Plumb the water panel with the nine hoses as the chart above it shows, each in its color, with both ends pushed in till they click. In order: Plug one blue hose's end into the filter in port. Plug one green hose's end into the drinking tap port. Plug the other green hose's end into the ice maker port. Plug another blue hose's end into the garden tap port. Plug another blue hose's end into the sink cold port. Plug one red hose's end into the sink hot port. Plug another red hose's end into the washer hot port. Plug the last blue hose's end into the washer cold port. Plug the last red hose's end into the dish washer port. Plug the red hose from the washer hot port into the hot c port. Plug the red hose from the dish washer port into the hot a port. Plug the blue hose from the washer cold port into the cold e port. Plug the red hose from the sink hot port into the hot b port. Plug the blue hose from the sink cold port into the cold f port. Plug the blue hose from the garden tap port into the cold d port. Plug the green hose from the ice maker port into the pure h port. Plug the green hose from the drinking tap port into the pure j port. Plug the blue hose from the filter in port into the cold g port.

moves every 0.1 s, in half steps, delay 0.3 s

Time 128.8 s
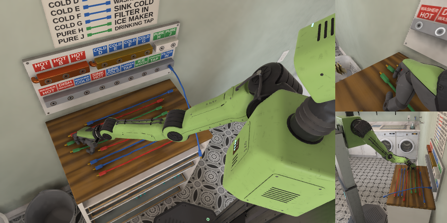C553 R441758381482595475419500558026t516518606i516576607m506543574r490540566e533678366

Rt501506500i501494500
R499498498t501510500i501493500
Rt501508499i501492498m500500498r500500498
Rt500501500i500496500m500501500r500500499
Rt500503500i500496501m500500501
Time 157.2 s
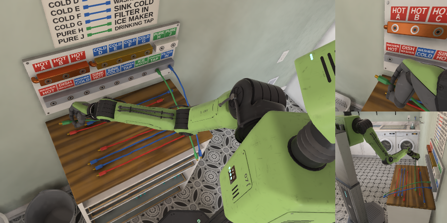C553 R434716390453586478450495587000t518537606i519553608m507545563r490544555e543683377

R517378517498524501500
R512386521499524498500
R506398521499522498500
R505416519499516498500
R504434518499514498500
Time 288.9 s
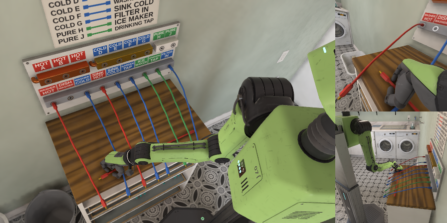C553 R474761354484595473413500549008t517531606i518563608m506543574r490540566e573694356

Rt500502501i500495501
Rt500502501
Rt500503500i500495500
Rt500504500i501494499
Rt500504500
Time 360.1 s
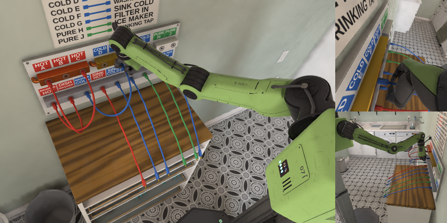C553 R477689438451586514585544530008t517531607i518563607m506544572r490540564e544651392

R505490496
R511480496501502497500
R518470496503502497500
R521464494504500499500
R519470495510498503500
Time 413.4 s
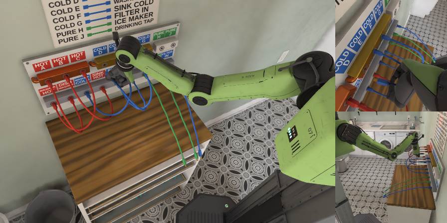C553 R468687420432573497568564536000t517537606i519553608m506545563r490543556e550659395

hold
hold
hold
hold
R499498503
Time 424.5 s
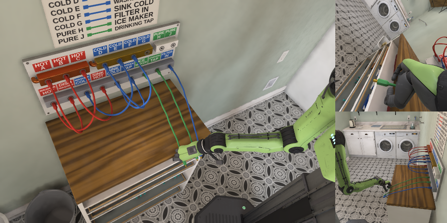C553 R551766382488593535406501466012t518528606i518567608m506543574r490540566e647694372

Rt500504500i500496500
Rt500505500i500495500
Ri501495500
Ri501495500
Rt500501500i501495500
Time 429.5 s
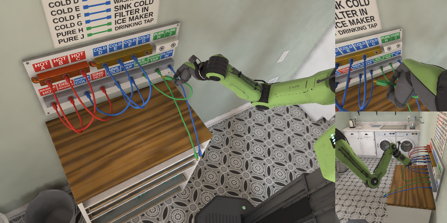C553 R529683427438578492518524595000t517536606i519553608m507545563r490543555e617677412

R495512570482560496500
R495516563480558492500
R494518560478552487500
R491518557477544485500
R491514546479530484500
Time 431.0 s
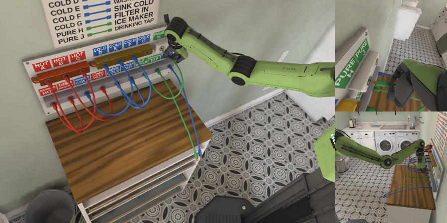C553 R526689461456589513586537534000t517536606i519553609m507546561r490544555e590654416

hold
R500498500506502504500
R500498500510504509500
R499498503507502508500
R498498505
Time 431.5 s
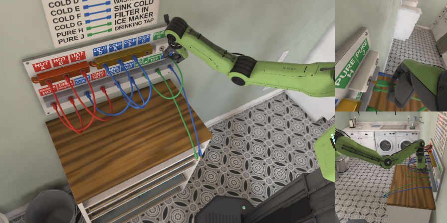C553 R526689461456589514586538534000t517536607i519553609m507546562r490544555e590655416

R496500506
R495500504
R495500504
R496498506
R495498510501500502500
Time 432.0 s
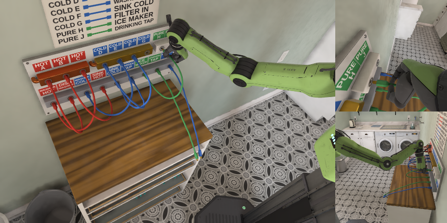C553 R525689462452586518585540535000t517536607i519553609m507546562r490544555e591655416

R493500511
R493500509498500501500
R493500511t503516491i504485489
Rt503518489i504482487
R496502508501500502500t504520487i505481485
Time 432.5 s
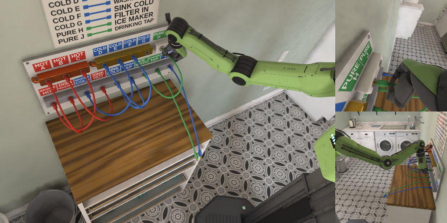C553 R524688464451585518584541535000t517536606i519553609m507546562r490544555e590653416

Rt504522486i505479484
Rt504524484i505477482
R496502506t505525483i506476481
R493502505
R491502503
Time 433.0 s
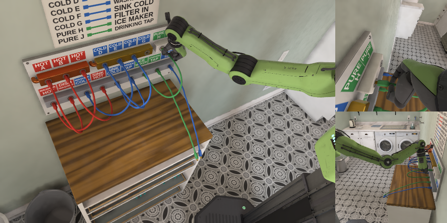C553 R523688464451585518584541535000t517537606i519553608m507546562r490544555e590653417

R489504510499500503500
R485504518
R485504523497500503500
R484506527t504523485i505478483
R485508529m500499501
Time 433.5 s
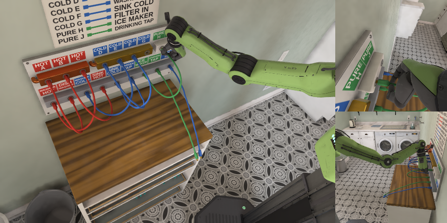C553 R522688465450585517584542534000t517537606i519553608m507546562r490544555e589652416

R487508528499500503500t504523484i505477482r500499501
R487502524t505524483i506476481
R489496523
hold
Rr500500499
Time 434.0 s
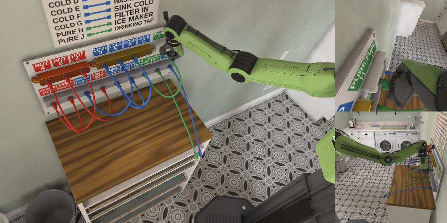C553 R521689466449584517583544534000t517537606i519553608m507545563r490543556e587650416

hold
hold
R496500508500498500500
R502500495501498497500i506476481
R502502495t503518489i504483487m500500502r500499502
Rt502504497i501498496m500500504r500499505
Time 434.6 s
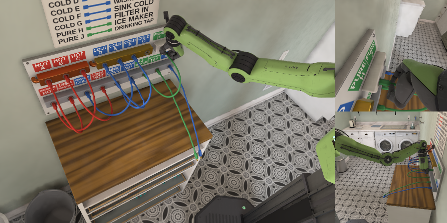C553 R521689466449584517583544534000t517537606i519554608m507545563r490543555e588651416

Rt501494501i499509500m500499509r500496507
Rt501492501i499511500r500497507
R500500500t501492501i499511500r500500506
Rt500496500i499505500m500500502
Rt500499500i499500500m500500502r500501502
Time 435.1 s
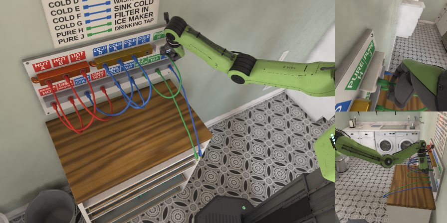C553 R522689465450585517584543534001t517535606i519558607m507544570r490540561e589652416

R501498497t500501500i500498500
R505488496
R511480496502502499500
R519470495503502497500
R523464492503500497500
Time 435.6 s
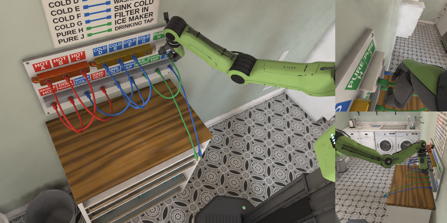C553 R522689464450585517584542534010t518529606i518564608m507543574r490540566e589652416

R523462492510496503500
R521466493516494509500
R513480495513496508500
R506494498
R500502500500500500500
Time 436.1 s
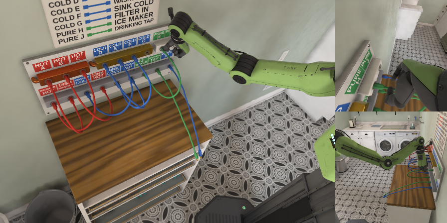C553 R527680463449584521583541538009t518530606i518564608m507543574r490540566e595656419

R497500499
B500500499
B500500489
B500500475
R503500503 B500500465
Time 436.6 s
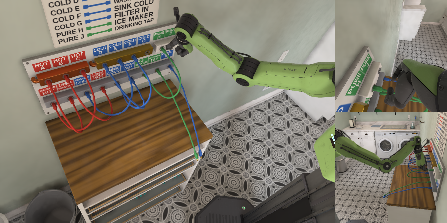C553 R528678463447581524582541540009t518530606i518564608m507543574r490540566e596657419

B500500469
B500500483
R496500495
hold
hold
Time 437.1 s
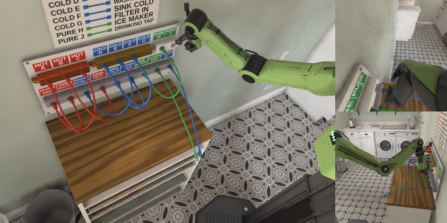C553 R541678475450581529585541533009t518530606i518564608m507543574r490540566e605657424

hold
hold
R503502480508478499500t500498500i500502500
R505508454516456498500
R505524443513444489500
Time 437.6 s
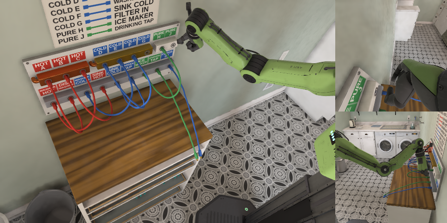C553 R541678474450581529585541533009t518530606i518564608m507543574r490540566e605657424

R506540447508442480500
R506552451503440473500
R505558454502440471500
R505558454501440472500
R510558450501440472500
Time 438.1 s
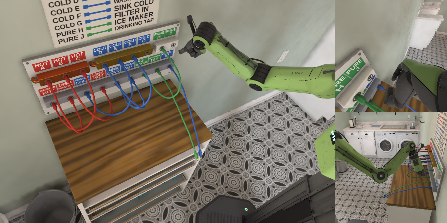C553 R542685462448585514566529569012t518528606i518566608m507543574r490540566e616669421

R511556447501440472500
R511556447501438474500
R510554445502438476500
R511554443503438478500
R511554441503438480500
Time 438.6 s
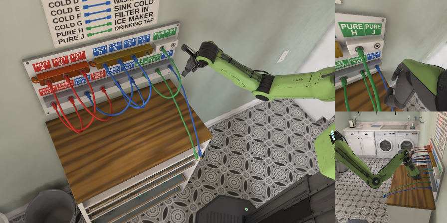C553 R545701448471595491524516596012t518528606i518566608m507543574r490540566e623676415

R512554440503436480500
R514554438504436482500
R514552438505436483500
R515552435505436485500
R514552433506436487500
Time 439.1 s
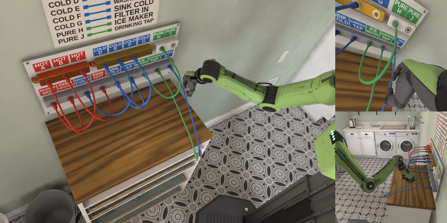C553 R550715433499599485470514594012t518528606i518566608m507543574r490540566e631684407

R515552431507436489500
R517550430507436491500
R521550429509434495500
R522550426509434497500
R523548424510436498500
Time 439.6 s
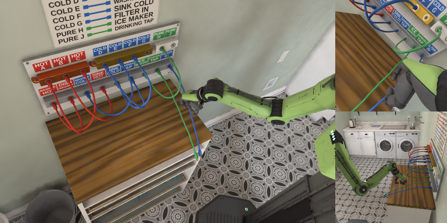C553 R555729416517598496423516562012t518528606i518566608m507543574r490540566e639690395

R525546423513438500500
R528546424513440502500
R530546423514442503500
R531544427517444505500
R531546433519448506500
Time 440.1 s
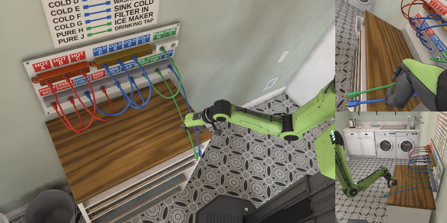C553 R561742398516597517402514510012t518528606i518566608m507543574r490540566e651694379

R522552460519458506500
R512556487517472505500
R504538501510486503500
hold
hold
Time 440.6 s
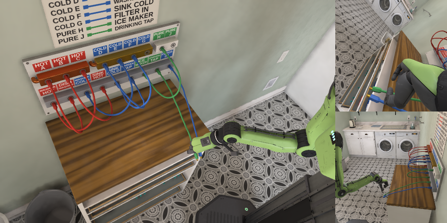C553 R568754384500593536406512467012t518528606i518566608m507543574r490540566e660693367

hold
hold
R497518514499504498500
R493536528501506497500
R492538531
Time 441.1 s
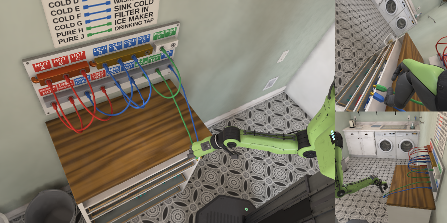C553 R568758384497592539407512464012t518528606i518566608m507543574r490540566e661693367

R494530525502502499500
R497518516502502499500
R499510509
R499504504
R499504504
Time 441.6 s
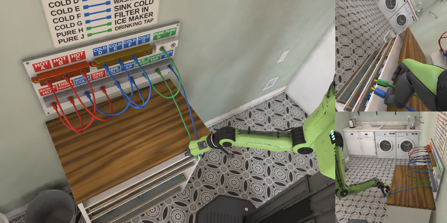C553 R566765390500592540407514467012t518528606i518566608m507543574r490540566e656694372

hold
Rt500504500i500496500
Rt500505500i500495500
Ri500495500
Ri501495500
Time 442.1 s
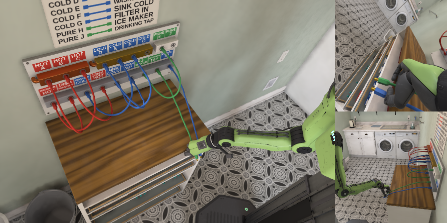C553 R567766391500592540407514467012t518528606i518566608m506543574r490540566e656694372

Ri501495500
Rt500502500i501495500
Rt499503500i500495500
Rt500503500i500495500
Rt500503500i501495500
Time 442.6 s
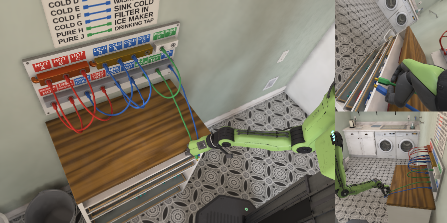C553 R567766391500592540407514467003t518533606i519558608m506543574r490540566e656694372

Rt500504500i501494499
Rt500500499i501494498
Rt501510494i502490493m500500499r500500499
Rt502520487i504482486m500500497r500500497
Rt503527481i506477480
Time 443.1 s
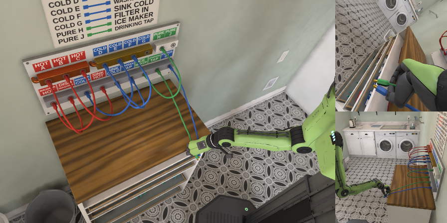C553 R567766391500592540407514467000t518535608i519554609m506543574r490540566e656694372

Rm500500497r500500497
R499492503499502496500t503526482m500500497r500500497
R499484504498504494500m500500497
R497472503497506492500m500500497r500500497
R497466503496508489500t503524483i506478482m500500497r500501497
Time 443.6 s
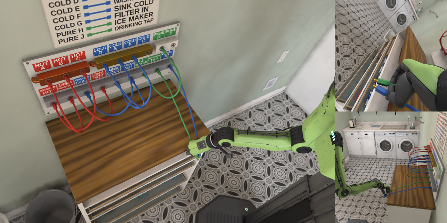C553 R567766391500592540407515467000t518536606i519552608m506543570r490540563e656694372

R496460501496508489500t502521487i504481486m500500497
R496460501496508489500t501516491i503485490m500500497r500501497
R498474501t501513493i503488492m500500497
R501490502499502496500m500501498r500501498
Ri503487492
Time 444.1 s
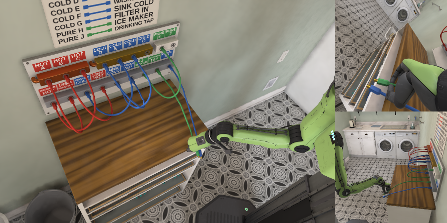C553 R566758391510593536406521472000t518536607i519553608m506544565r490541558e654694373

Rm500501499r500501499
Rr500501499
hold
R496488499497506503500
R484456502489524510500
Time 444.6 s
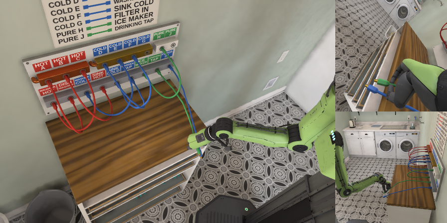C553 R567756392513593535407524473000t518535607i519553608m506545563r490543556e653694374

R476428504481542519500
R473414508477550523500
R476410509475552524500
R474408511474552522500t501515492i503487491
R476408515472552523500t502517490i504484489
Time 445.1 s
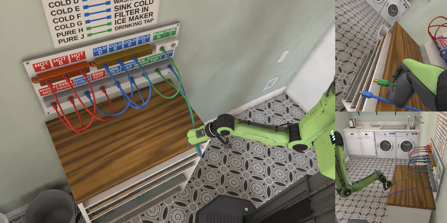C553 R563745392510597524401512493000t518535607i519553608m506545562r490543555e654694376

R477410519472552523500t502520488i504482487
R479414525472552523500t503522486i505480485
R479418531473550520500t503524484i505478483
R479420535473550518500t503526482i506477480
R481424541474552518500
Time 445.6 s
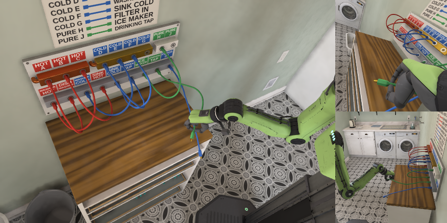C553 R556721395494600498408495539000t518536607i519552608m506545562r490543555e652693384

R481428547475552520500
R483430553475554520500
R484434557475556520500
R484440561476556517500
R484448567478556516500
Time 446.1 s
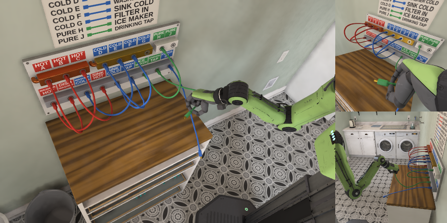C553 R550700405470594483438495578000t518536606i519553608m506545562r490543555e645689398

R486458573480558516500
R487466577479558514500
R491474580481560511500
R492482584482560509500
R493490586482560509500
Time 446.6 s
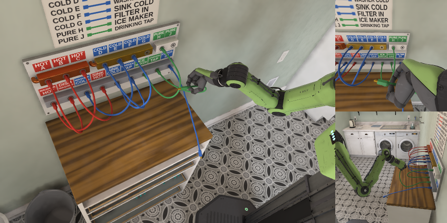C553 R545686422447584486486508599000t518536606i519553608m506545562r490543555e636683411

R494496585483562506500
R496500582482560502500
R496506578481560500500
R497516573479560495500
R497522567478556491500
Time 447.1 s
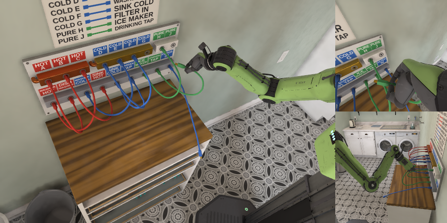C553 R542683445438578504539526589000t517536606i519553608m506545562r490543555e625675418

R493522562476550487500
R490518555477540485500
R488512545480526486500
R494508530486516490500
R499502515
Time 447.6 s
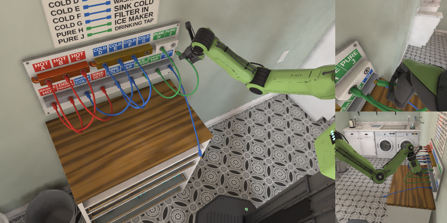C553 R540688463450585517578536552000t517536606i519553608m506545562r490543555e607664420

R501500504499502498500t504525483i506477481
Rt503521487i505480485
Rt503517490i504484488m500501498r500501499
Rt502513493i503487492m500501499
hold
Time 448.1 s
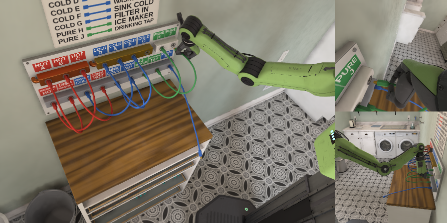C553 R539689469456589514585535540000t517536606i519553608m506545562r490543555e602658421

Rm500500501r500500501
hold
R500498500501500502500
R499498498505504507500r500499500
R497498499508510510500
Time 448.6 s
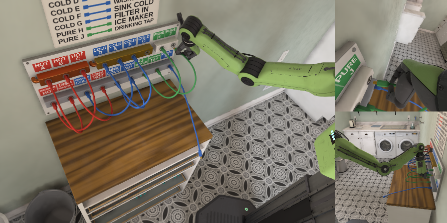C553 R539689469456589514584535540000t517536607i519553609m506546561r490544555e602658421

R497498499509512512500i503487491m500500501
R497498499509510512500
R496500501
R495498504
R495498504500500500500
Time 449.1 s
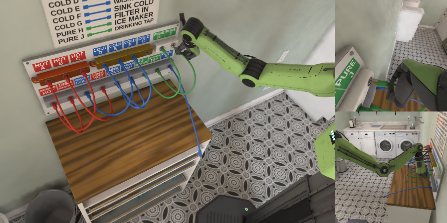C553 R539689469451585521584539537000t517536607i519553609m506546562r490543555e605661420

R496500506
R496500506
R496498508500500500500
R495500508
R493500511501500502500
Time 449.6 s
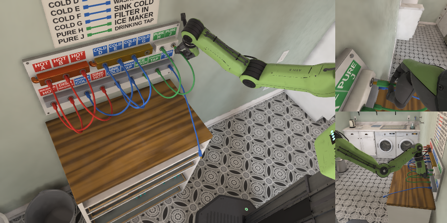C553 R537689470449583523584541536000t517536607i519553609m506546563r490543555e604660421

R493500509
R493500511t502515492i503485490
Rt503518490i504483488
Rt503520488i504481486
Rt504522486i505479484
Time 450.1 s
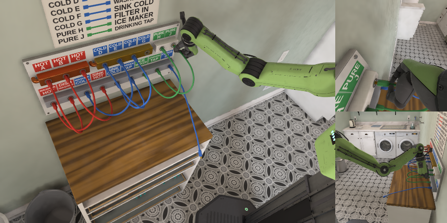C553 R536688472449583523583542536000t517536606i519553609m506546563r490543555e603659421

Rt504524483i506477481
R494500506t504526482i506476480
R491502505498500501500
R489502506
R487504511499500503500
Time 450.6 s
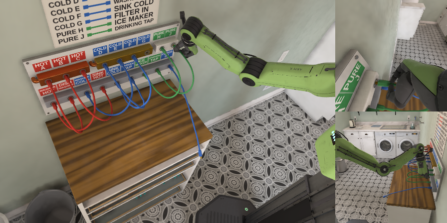C553 R536688472448583523583542536000t517536606i519553608m506546563r490543555e603659421

R485504518
R483506523499500503500
R484506525
R484508527499500503500
R487508524
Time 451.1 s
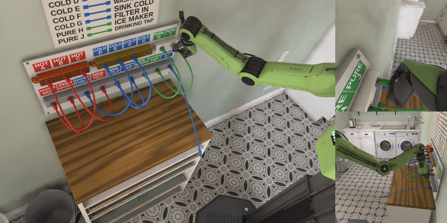C553 R535689473448582522583543536000t517537606i519553608m506546563r490543555e601657421

R489502523
R490498525
hold
hold
R497500510500500500500
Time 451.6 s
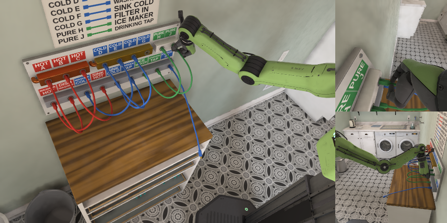C553 R534689474447582522583544536000t517537606i519553608m506546563r490543555e600656421

R504500494t504524483i506476481
R504502494499500498500t503518489i504483487m500499503r500499503
R501502496t501505496i501498495r500497506
Rt501495501i499510499m500499509r500497507
Rt501492502i499511499m500499508r500498507
